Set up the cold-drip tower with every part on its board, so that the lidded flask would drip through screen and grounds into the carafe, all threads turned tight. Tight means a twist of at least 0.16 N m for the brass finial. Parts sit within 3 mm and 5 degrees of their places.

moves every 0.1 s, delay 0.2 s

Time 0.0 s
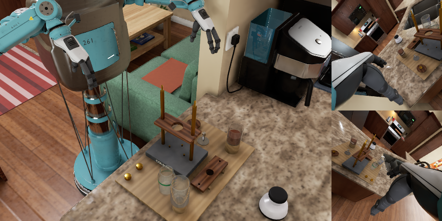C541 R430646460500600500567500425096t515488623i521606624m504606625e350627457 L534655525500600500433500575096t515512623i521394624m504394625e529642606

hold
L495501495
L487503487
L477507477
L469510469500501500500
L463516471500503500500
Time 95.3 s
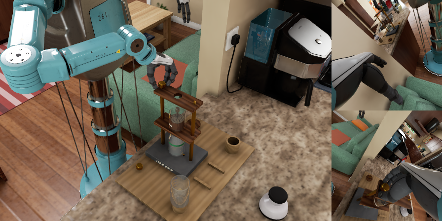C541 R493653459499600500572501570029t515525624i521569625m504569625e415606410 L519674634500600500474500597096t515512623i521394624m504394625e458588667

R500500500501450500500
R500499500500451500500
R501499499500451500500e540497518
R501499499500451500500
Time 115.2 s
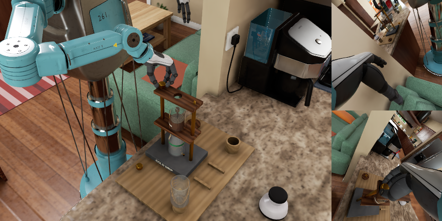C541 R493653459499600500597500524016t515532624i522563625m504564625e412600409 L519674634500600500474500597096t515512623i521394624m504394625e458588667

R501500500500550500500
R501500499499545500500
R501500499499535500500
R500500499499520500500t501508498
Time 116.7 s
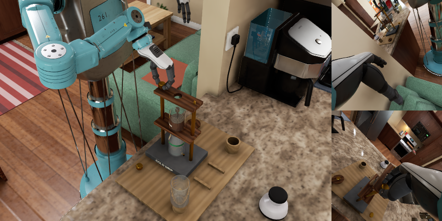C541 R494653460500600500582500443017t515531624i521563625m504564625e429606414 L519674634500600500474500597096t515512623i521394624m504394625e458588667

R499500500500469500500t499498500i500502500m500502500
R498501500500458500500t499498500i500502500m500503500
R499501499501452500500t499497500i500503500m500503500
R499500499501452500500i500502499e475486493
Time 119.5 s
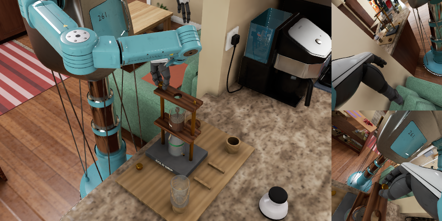C541 R494653458500600500446500584019t515530625i522563626m504564626e442601421 L519674634500600500474500597096t515512623i521394624m504394625e458588667

R499500501500547500500t501505499m500498500
R499500501500551499500t501506498
R500501501500552499500t501507498i500494498e458493483
R500501501500551500500t502508498m501498499
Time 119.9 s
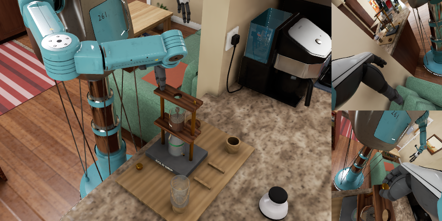C541 R493653458499600499501501600018t515531624i521563625m504564625e427601413 L519674634500600500474500597096t515512623i521394624m504394625e458588667

R500500501501549500500
R501500501501546499500t502509498i499493499m500497499
R500500501500544500500
R500500501500544500500e492505499
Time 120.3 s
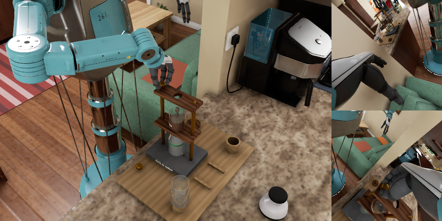C541 R493653459499600500567501574018t515531624i522563625m504564625e414597409 L519674634500600500474500597096t515512623i521394624m504394625e458588667

R501501501500545500500e500516501
R501500500500548500500
R501500500500551500500
R501500500500551500500
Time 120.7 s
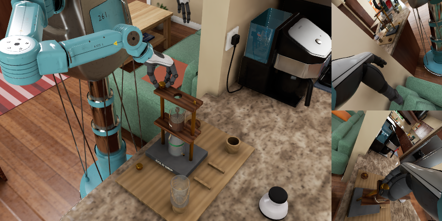C541 R493653459499600500598501519017t515531624i521563625m504564625e414601409 L519674634500600500474500597096t515512623i521394624m504394625e457588667

R501500500500546500500
R501500500499537500500e535504513
R500500499499522500500
R500499500
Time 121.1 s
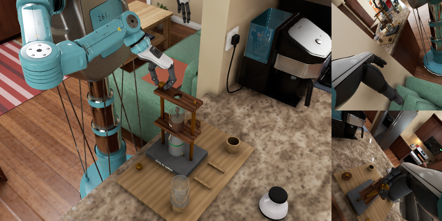C541 R494653460500600501588500453017t515531624i521563626m504564625e428605414 L519674634500600500474500597096t515512623i521394624m504394625e458588667

Rt501507498i500494498
Rt501505498i500495498m501498499
hold
hold
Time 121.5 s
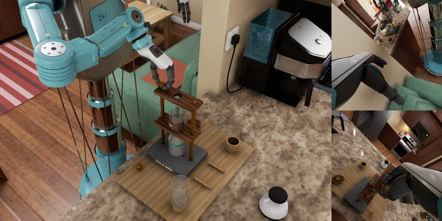C541 R494653459500600500582500442017t515531624i521563625m504564625e430604415 L519674634500600500474500597096t515512623i521394624m504394625e458588667

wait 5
R499499501
hold
hold
R499499501500496500500t500504499i499496499m500498500
R499499501500491500500t500501500i500499500m500499500
R499499501500481500500t500499500i500501500m500501500
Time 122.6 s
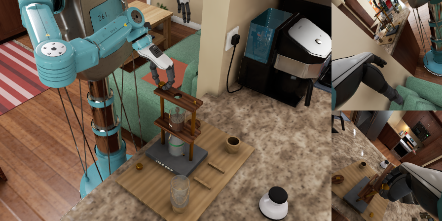C541 R494653459500600500583500444018t515531623i522563625m504564625e429604414 L519674634500600500474500597096t515512623i521394624m504394625e458588667

R499500501500470500500t500498500i500501500m500502500
R498500500500460500500t500498500i500502500e466488488
R498500499500453500500t500497500i500503500m500502500
R499500499501452501500m500502500
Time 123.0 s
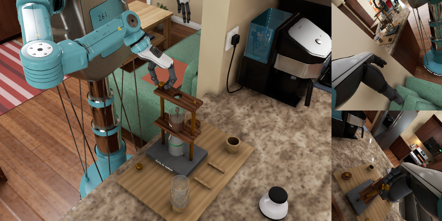C541 R494653460500600499598500481022t515529623i522565625m504567625e419602411 L519674634500600500474500597096t515512623i521394624m504394625e458588667

R499501499501454501500e485489496
R500500498501457500500m500501499
R501500498500458499500i500501500
R500500499500457499500t500498501i500502500
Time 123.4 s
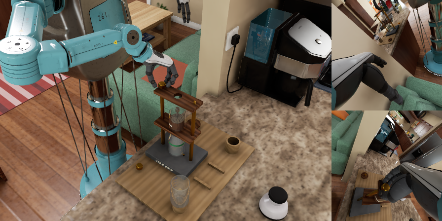C541 R493653459499600500589501546026t515527623i522567625m504569625e412597409 L519674634500600500474500597096t515512623i521394624m504394625e458588667

R500500500500454500500
R500500500500451500500t500498501m500500501
R500500500501449500500
R500500499500447500500t500499500e540505515
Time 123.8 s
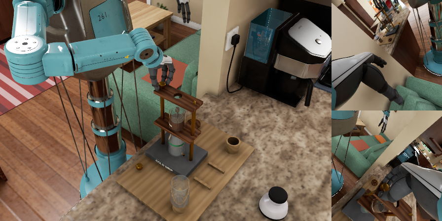C541 R493653459500600499542501591029t515525624i522569625m504569625e420600410 L519674634500600500474500597096t515512623i521394624m504394625e458588667

R500499499500447500500
R501499499500448500500e544497522
R501500499499454500500i499500500
R501499499499463500500e531492519
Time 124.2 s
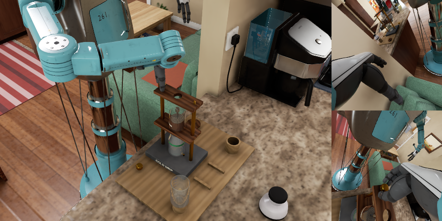C541 R493653458500600501468499595030t515525624i522569625m504569626e437601418 L519674634500600500474500597096t515512623i521394624m504394625e458588667

R500500500499478500500
R500500500499492500500
hold
R499500499
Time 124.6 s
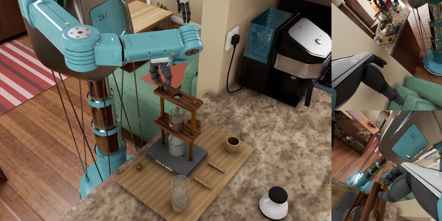C541 R494653458500600501437500577030t515524624i521569625m504569626e445599423 L519674634500600500474500597096t515512623i521394624m504394625e458588667

hold
hold
hold
hold
hold
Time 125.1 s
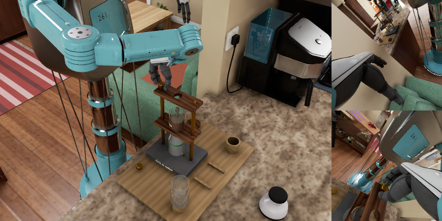C541 R493653458500600500437500578030t515524624i521569625m504569626e445599423 L519674634500600500474500597096t515512623i521394624m504394625e458588667

R500501499
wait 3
R501500500500501500500t500506500i500495500m500494500
R501500500500503500500t500511500i500489500m500488500
R500500500500505500500t500509500i500490500m500491500
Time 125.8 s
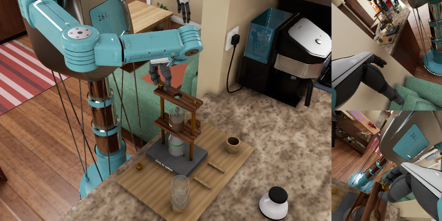C541 R494653458500600500437500578028t515525624i521568625m504568626e445599423 L519674634500600500474500597096t515512623i521394624m504394625e458588667

R500501500500508500500t501503499i500498499m500499499
R500501500500516500500t501507497i500498498m500499497
R500501500500525500500t502511496i500496497m500498497
R500501500500538500500t501508498i500497499
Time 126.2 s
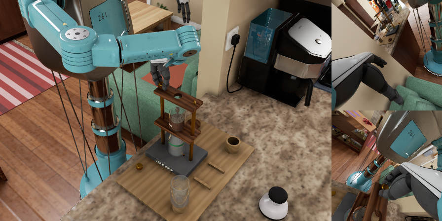C541 R493653458500600500449500586018t515530624i521563625m504564626e443600421 L519674634500600500474500597096t515512623i521394624m504394625e458588667

R500500501500548500500i500496499m500496499e461499479
R499500501500552499500
R500500501500552499500t500508498i499495499
R500501501501551500500t501509498i499494499m501495499e462491487
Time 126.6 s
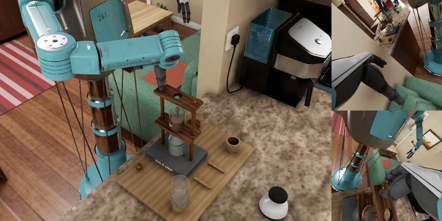C541 R493653458500600499510501599017t515532624i521563625m504564625e428600413 L519674634500600500474500597096t515512623i521394624m504394625e458588667

R501501501501549500500
R501500501500546500500i500494498
R500501501500543500500t501510497
R500501501500542500500e491508499
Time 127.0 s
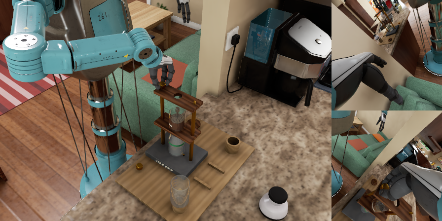C541 R493653459500600499573501569017t515531624i521562625m505564626e415596409 L519674634500600500474500597096t515512623i521394624m504394625e458588667

R500501500500544500500
R501500500500547500500
R501500500500550500500
R502500500500551499500
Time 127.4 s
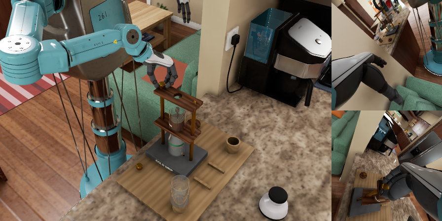C541 R493653459499600499599501512016t515532624i521563625m505564626e414599409 L519674634500600500474500597096t515512623i521394624m504394625e458588667

R501500500500547499500
R501499499500540500500e536506513
R501499499500524500500
R500499500499509500500t501508498i499496499
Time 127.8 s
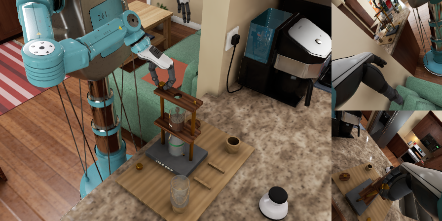C541 R494653459500600501586500448017t515532624i521562625m505564626e428603413 L519674634500600500474500597096t515512623i521394624m504394625e458588667

Rt501506498i499497499m500496498
hold
hold
hold
